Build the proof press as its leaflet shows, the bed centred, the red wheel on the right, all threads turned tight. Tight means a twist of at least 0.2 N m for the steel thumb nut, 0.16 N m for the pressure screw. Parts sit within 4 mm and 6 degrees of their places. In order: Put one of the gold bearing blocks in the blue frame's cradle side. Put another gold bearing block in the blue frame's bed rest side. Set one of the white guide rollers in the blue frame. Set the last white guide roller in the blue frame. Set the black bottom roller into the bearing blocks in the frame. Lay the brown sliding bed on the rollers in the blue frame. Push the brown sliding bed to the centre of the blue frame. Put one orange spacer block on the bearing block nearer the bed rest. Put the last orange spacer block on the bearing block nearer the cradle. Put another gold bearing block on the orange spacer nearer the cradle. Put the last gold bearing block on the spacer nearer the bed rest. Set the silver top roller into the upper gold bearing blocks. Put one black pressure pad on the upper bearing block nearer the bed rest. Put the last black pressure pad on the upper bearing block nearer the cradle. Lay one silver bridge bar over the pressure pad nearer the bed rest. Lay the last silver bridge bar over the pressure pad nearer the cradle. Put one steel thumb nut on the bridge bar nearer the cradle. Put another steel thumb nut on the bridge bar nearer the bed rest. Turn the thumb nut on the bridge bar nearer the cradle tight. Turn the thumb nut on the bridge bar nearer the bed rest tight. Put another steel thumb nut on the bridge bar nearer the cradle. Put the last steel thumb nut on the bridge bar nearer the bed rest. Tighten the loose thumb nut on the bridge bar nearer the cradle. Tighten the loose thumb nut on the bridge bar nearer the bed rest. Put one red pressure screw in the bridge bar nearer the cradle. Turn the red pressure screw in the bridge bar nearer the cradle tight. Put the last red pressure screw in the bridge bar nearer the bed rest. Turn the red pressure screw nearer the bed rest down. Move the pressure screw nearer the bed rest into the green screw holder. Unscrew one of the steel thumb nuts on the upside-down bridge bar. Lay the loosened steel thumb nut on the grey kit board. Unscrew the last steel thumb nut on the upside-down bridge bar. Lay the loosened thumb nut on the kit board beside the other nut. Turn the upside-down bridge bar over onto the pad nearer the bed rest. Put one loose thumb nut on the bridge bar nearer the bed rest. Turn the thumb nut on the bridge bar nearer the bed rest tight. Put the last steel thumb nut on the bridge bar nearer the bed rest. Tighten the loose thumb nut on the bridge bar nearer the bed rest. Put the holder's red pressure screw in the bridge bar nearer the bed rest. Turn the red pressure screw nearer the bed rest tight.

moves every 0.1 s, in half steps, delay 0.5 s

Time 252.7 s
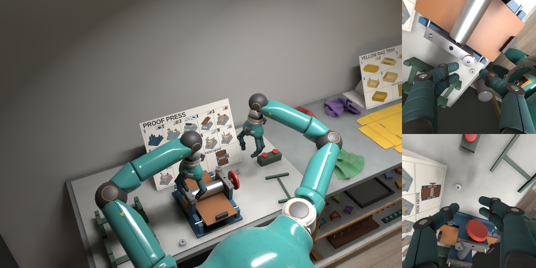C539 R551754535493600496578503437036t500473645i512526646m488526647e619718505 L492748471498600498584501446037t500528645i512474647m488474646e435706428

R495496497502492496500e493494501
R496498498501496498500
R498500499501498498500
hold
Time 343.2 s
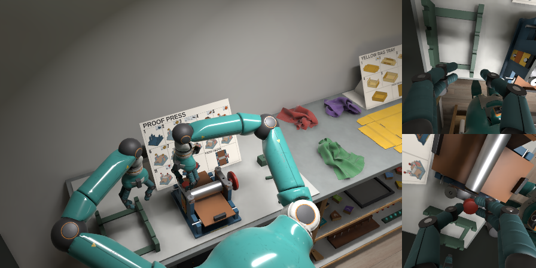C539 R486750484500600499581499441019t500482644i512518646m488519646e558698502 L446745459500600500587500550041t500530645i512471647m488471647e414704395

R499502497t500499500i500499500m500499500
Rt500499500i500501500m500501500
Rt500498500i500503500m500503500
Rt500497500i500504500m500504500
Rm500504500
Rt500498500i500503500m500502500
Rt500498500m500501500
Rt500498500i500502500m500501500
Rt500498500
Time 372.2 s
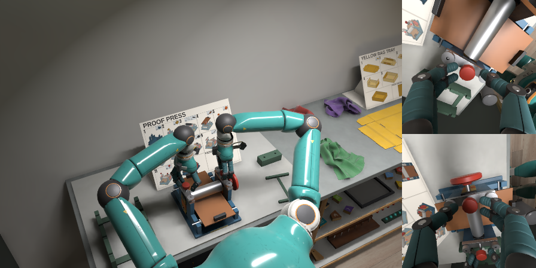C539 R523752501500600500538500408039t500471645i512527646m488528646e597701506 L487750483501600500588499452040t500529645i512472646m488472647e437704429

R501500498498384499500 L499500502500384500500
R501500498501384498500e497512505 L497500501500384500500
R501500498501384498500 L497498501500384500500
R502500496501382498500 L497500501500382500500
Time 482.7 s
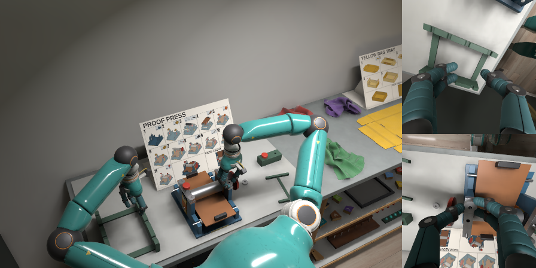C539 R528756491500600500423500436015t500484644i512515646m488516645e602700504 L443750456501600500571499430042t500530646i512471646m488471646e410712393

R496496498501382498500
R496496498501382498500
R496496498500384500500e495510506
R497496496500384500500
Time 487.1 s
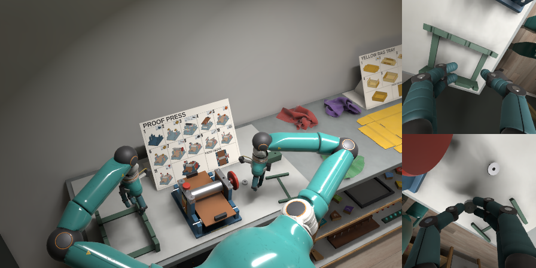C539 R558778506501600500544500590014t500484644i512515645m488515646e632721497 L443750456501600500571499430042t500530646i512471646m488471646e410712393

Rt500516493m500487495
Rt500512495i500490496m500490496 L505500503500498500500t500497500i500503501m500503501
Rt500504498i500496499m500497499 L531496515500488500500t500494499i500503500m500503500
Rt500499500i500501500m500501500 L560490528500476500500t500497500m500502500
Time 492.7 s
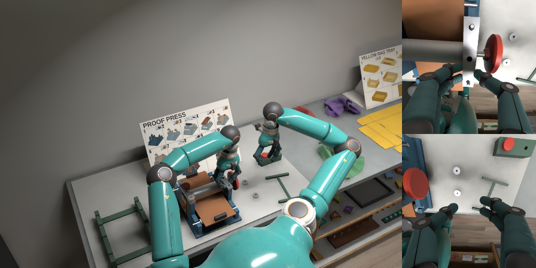C539 R566750517500600500584500554039t500471645i512528647m488527647e633717495 L526759495500600500589500545016t500516644i512483645m488483645e471703444

hold
hold
L500494500504500502500
L500488500507500503500
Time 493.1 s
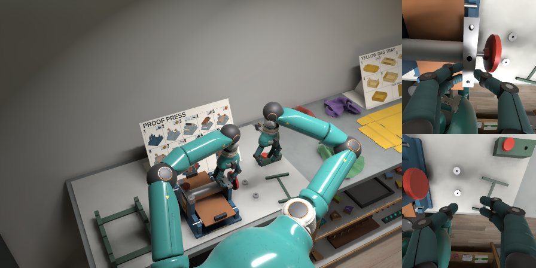C539 R566750517500600500584500554039t500471645i512528647m488527647e633717495 L526757495500600500589500545016t500516644i512483645m488483645e472702444

L501480498
L501476498504500502500
L500474500
L499476502
hold
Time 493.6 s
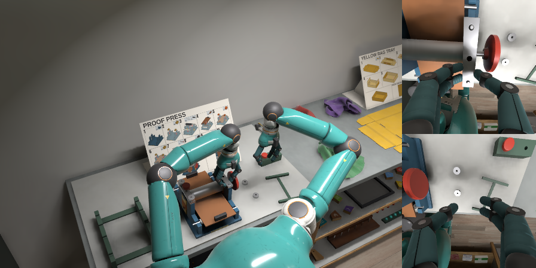C539 R566750517500600500584500554039t500471645i512528647m488527647e633717495 L526756495499600502589500545016t500516644i512483645m488483645e472702444

L500496500
hold
hold
R480484495490500517500 L485476495508500488500
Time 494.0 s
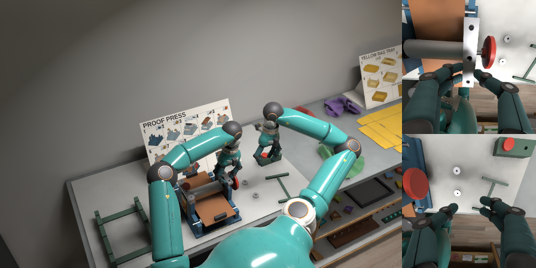C539 R566750517500600500584500554039t500471645i512528647m488527647e633717495 L526751495498600504589500545016t500516644i512483645m488483645e472699442

R458468491479500534500 L469454490516498476500
R446460488475500543500 L459444487519498469500
R446460488474500545500 L459448487521498466500e397492451
R448460489474502545500 L459454487523496460500e391504444
R446462488472502544500 L458462487525498457500e385524439
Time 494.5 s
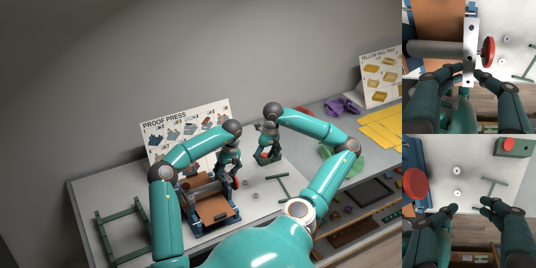C539 R566750517500600500584500554039t500471645i512528647m488527647e633717495 L526750495498600504589500545016t500516644i512483645m488483645e473698442

R444464487472500544500 L453470487525498452500e386544437
R442466488475500543500 L453474487526498450500e391556431
R440472487476502542500 L453480487528498449500t500477488i500520491m500521491e400566426
R439476484477500540500 L455480488529498447500
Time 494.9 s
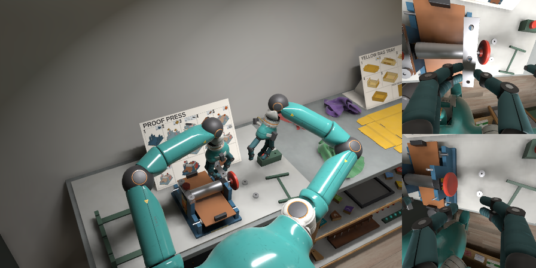C539 R554742514470594483579534551040t500471645i512528647m488527647e634717494 L518740493519596518586475544016t500516644i512483645m488483645e452695433

R435482483478500536500 L455480488529500447500
R433488484480500533500 L455482488527500447500
R432490485481500531500 L455482488528500445500
R432492485481500531500 L457482488529500447500
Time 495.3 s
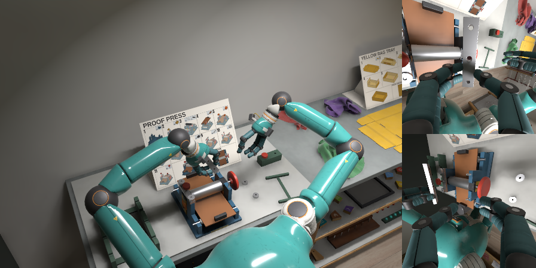C539 R541733511441574466562567540040t500471645i512528647m488527647e634718494 L509732490550578536569438537016t500516644i512483646m488483645e428704419

R431494483481502531500 L460484490527500453500
R433492484480502528500e473514525 L468488494521500461500
R433490484480500528500e467516528 L482494496511500476500
R433490484482500529500 L494498499504500491500
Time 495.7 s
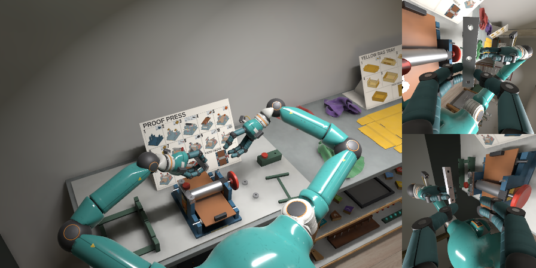C539 R526728508424549457541587526040t500471645i512528647m488528647e633719496 L500728487575543551538410521016t500516644i512483645m488483645e410722403

R444496487485500526500
R460496490489500519500
R480496495493500510500
R495498497
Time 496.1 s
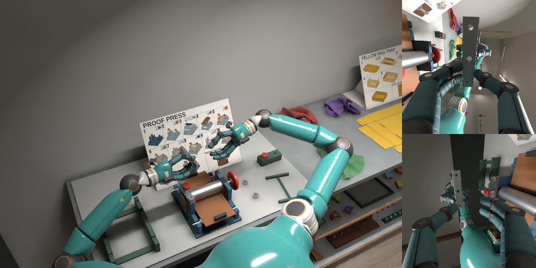C539 R511726504415524452520597512040t500471645i512528647m488528647e628723501 L492723485583505556504400502016t500516644i512483645m488483645e405746394

hold
hold
R478502496499498497500
R457502493500494496500
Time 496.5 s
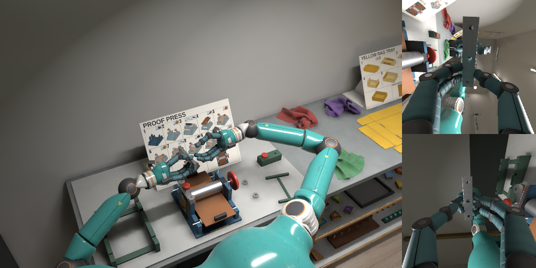C539 R498725501413502451502600501040t500471645i512528647m488528647e620729507 L491723485583500556500400500016t500516644i512483645m488483645e405749393

R457500488
R467500485
R484500488
hold
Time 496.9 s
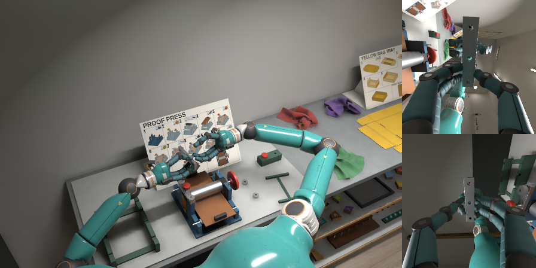C539 R497724501413501451501600500040t500471645i512528647m488528647e620729508 L491723485583500556500400500016t500516644i512483645m488483645e405749393

hold
Rt500504500i500496500m500495500
Rt500512500i500488500m500488500
Rt500512500i500488500m500488500
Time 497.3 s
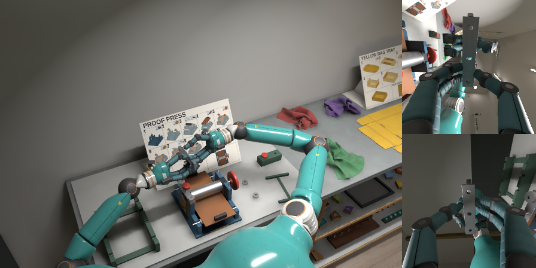C539 R489725498415502448502600500040t500471645i512528647m488528647e612731512 L491723485583500556500400500016t500516644i512483645m488483645e405749393

Rt500503499i500497499m500497499
Rt500511496i500491497m500490497
Rt500520491i500485494m500484494
Rt500526487i500479491m500478491
Rt500526487i500479491m500478491
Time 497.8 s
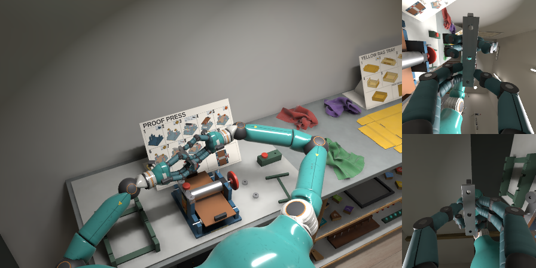C539 R488725498414502448502600500026t500478646i512522647m488521647e611731512 L491723485583500556500400500016t500516644i512483645m488483645e405749393

hold
hold
hold
hold
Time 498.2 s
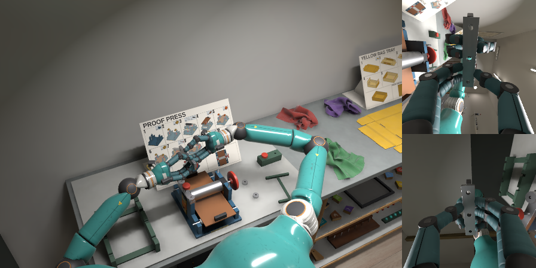C539 R488725498414502448502600500017t500483644i512517646m488517646e611731512 L491723485583500556501400500016t500516644i512483645m488483645e405749393

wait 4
Lt500488495i500511496m500511496
Lt500499500i500501500m500501500
Lt500501500i500499500m500499500
Lt500502500i500497500m500497500
Lt500503500i500497500m500497500
Rt500524488i500480492 Lt500509500i500492500m500492500
Lt500510500i500492500m500491500
Lt500508501m500493501
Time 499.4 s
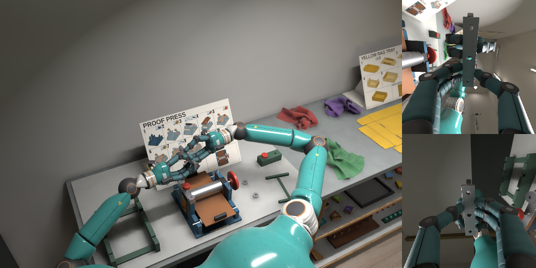C539 R488725498414502448502600500016t500484644i512517646m488516646e611731512 L491723485583500555501400500018t500517644i512482646m488482646e405749394

hold
Lt500502501
hold
Lt500501500i500499501
hold
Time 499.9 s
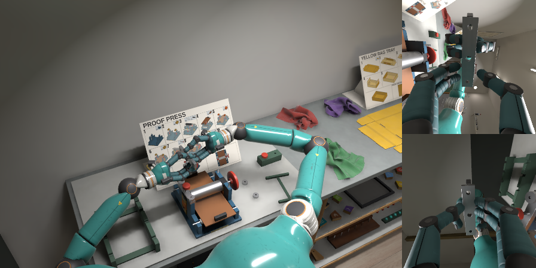C539 R489725498414502448502600500016t500484644i512517646m488517646e611731512 L491723485583500556501400500033t500525644i512475646m488475646e405749393

hold
L488500492
L466500477
R511504501507500486500 L450504465496500509500
R531512504521500459500 L443508462485502526500
R547516509534502441500t500523489 L443512462474502545500
R550520511538502434500e499426479 L443518462467502560500
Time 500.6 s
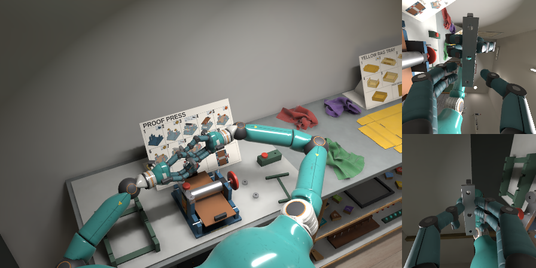C539 R489725498414502448502600500016t500484644i512517646m488517646e611731512 L491723485583500555501400500042t500530645i512471647m488471647e405749393

R549520512537504431500e483434485 L440524463461504568500
R547520513537504431500e469444492 L439526465460504572500
R546522511538504434500e458450496 L442526464458504571500
R545522508537504436500 L444526465458504571500
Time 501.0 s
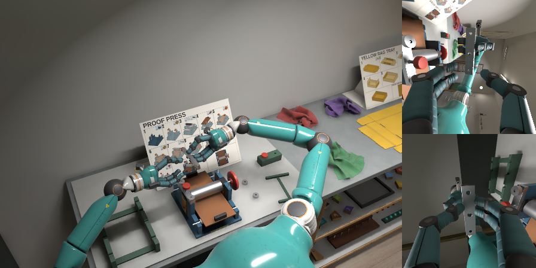C539 R493727499417524449522597511016t500484644i512517646m488517646e613725510 L480725477582516554514401507042t500530645i512471647m488471647e403746384

R545526508535504439500 L444528465458506571500
R543534507532502442500 L446530465458508571500e529450556
R539542505527500448500 L452526471461506563500e530450545
R534550503522500457500 L465520477468504549500e527452528
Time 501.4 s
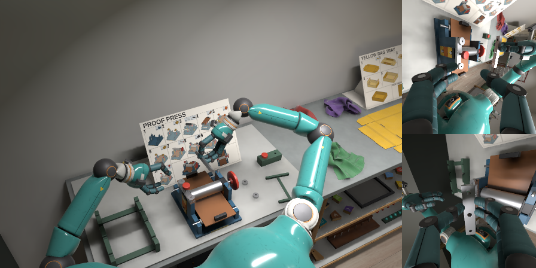C539 R505733501442574465566567534016t500484644i512517646m488517646e610711507 L466731469562568541560426532042t500530645i512471647m488471647e404727383

R525552503515502472500 L478514485481504531500e517468515
R514548502508500484500 L490508493491502514500e508486506
R504534500
R501514498 L502500501
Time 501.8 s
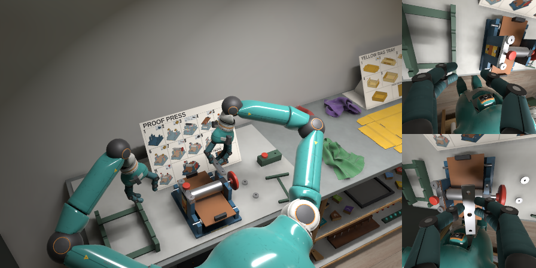C539 R516740504481598488587522544016t500484644i512517646m488516646e600702506 L452738460518598512586478545042t500530645i512471647m488471647e409715393

hold
hold
hold
hold
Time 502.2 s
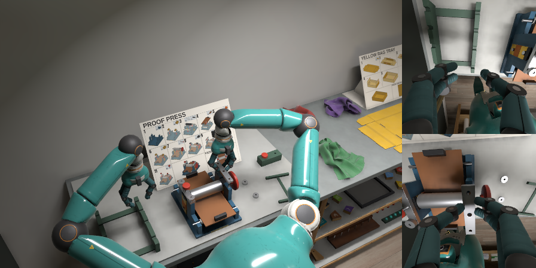C539 R521751505500600498589500545016t500484644i512517646m488516646e595701507 L447740457499600499589501545042t500530645i512471647m488471647e413708397

R499508502497502496500
R499516502495502496500
R499516502496502498500
R500510500t500522490i500481493
R500508500
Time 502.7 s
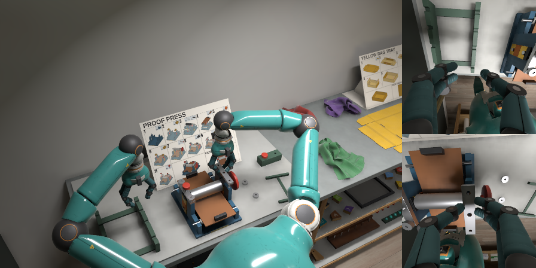C539 R521752505500600498589501545016t500484644i512517646m488516646e595702507 L448740457500600499589501545042t500530645i512471647m488471647e413708397

R500508500
hold
Rt500522490i500482493m500480491
Rt500521490
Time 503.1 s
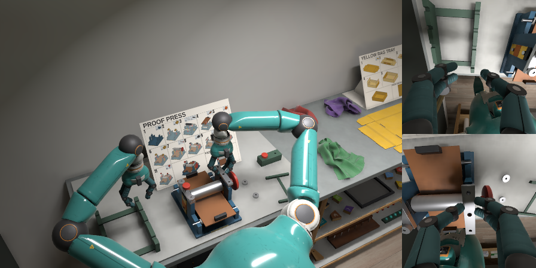C539 R521755505502600496590500544016t500484644i512517646m488516646e594703508 L448740457500600499589501545042t500530645i512471647m488471647e413708397

Ri500483493
Rm500481491
hold
hold
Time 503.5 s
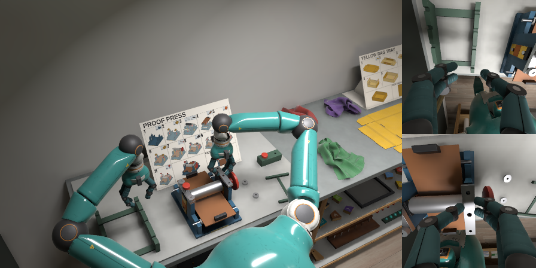C539 R521756505502600496590500544016t500483644i512516646m488516646e594703508 L448740457500600499589501545042t500530645i512471647m488471647e413708397

R500498500
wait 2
R500506500
R500512500502500501500t500516493i500487495m500485494
R500516500t500506498i500495498m500495498
R501514498502500501500t500499500i500501500m500501500
R501508498t500498500i500502500m500502500
Rt500497500i500503500m500503500e504494497
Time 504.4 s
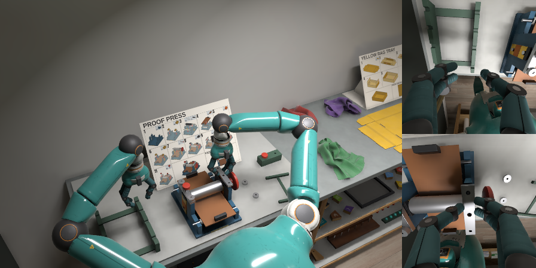C539 R521756505502600496590500544016t500483644i512516646m488516646e594703508 L448740457500600499589501545042t500530645i512471647m488471647e413708397

Rt500496500i500504500m500504500
Rt500494500i500506500m500506500
hold
hold
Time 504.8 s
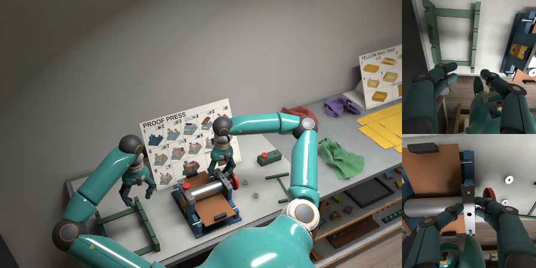C539 R521760505501600497590500544019t500481645i512518646m488518646e595704508 L448740457500600499589501545042t500530645i512471647m488471647e413708397

hold
R500502500m500501500
hold
hold
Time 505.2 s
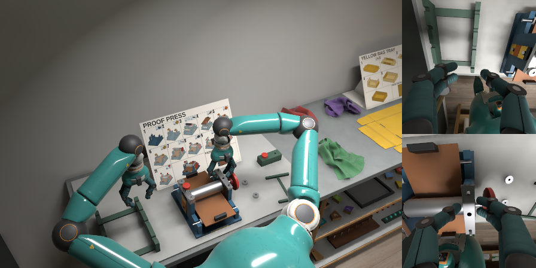C539 R521760505501600497590500544029t500476645i512522646m488522647e595704508 L448740457500600499589501545042t500530645i512471647m488471647e413708397

hold
R505466504500494500500t500500501
R515434509500486500500t500499501i500501500m500501500
R546440528502478501500
R575468551502470501500t500499500
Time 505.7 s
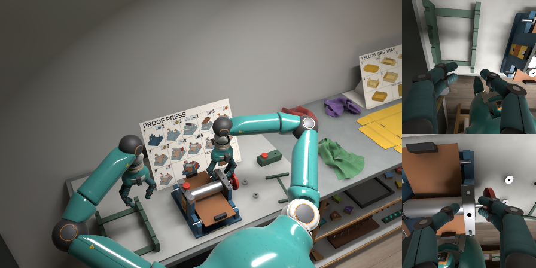C539 R521760505501600497590500544033t500474645i512525646m488525647e595704508 L448740457500600499589501545042t500530645i512471647m488471647e413708397

R589502560500470500500i500501500e578524486
R587532559500472500500e577528483
R572562549502470501500
R553586538502468501500
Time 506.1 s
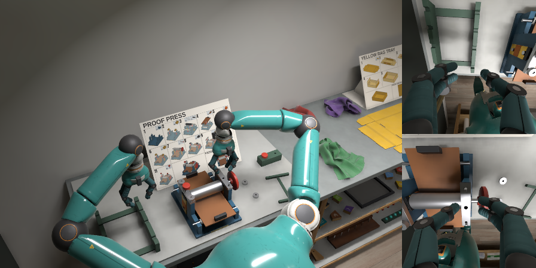C539 R524751507501600498586500550034t500474646i512525646m488525647e596702507 L448740457500600499589501545042t500530645i512471647m488471647e413708397

R533602524502470501500
R516606512502474501500
R506588505502482501500
R502562501
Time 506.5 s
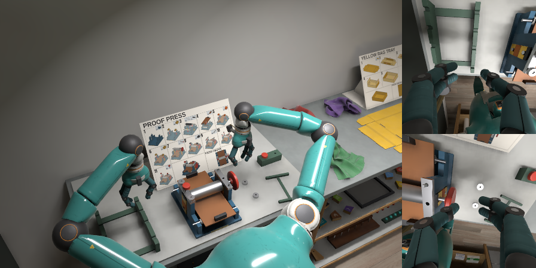C539 R542754519500600498573501568036t500473646i512526646m488526647e612707504 L448740457500600499589501545042t500530645i512471647m488471647e413708397

R500532500500498500500
R498510499
hold
hold
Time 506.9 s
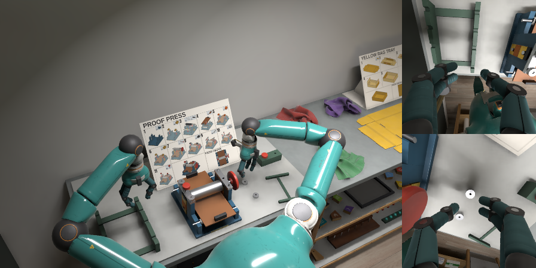C539 R549776524500600499557501582036t500473646i512526646m488526647e621715503 L448740457500600499589501545042t500530645i512471647m488471647e413708397

R501520503
R500538504500498500500t500504500i500496500m500496500e494502504
R498540504t500512500i500488500m500488500
R497532501t500512500m500488500
